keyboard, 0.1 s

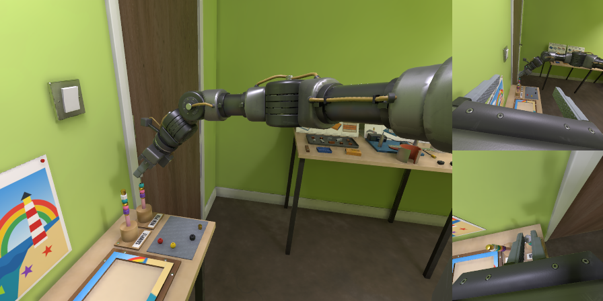R -255 343 663, -65 75 13, 20 0 98, 15. L -314 20 179, 21 24 95, 97 9 -24, 110. Camera 524, 1 37 93, 100 -2 0

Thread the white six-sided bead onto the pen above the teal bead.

R> f1 x14
